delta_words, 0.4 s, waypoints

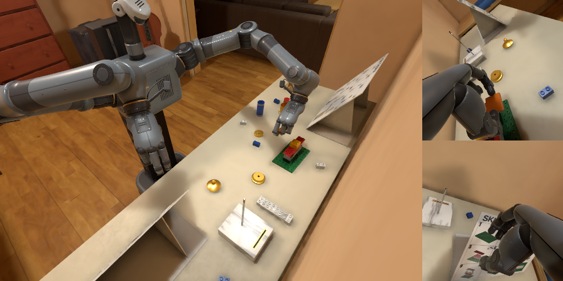R -162 446 384, 1 100 -1, 34 -1 -94, 44, tips 17 17 123, 26 77 124, 6 77 125, -13 40 66. L 253 628 661, -1 100 0, 60 0 80, 14, tips 16 -24 109, 26 -65 110, 6 -45 64, -13 -42 57. Base. Camera 1512, -4 70 71, 100 6 0

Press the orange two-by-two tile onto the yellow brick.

R right 0 tipaway 0t500500500i500500500m500500500r500501499 L right 57 down 3 near 31 ccw 4 close 14t504476488i498521487m500500500r500500501 B500500500
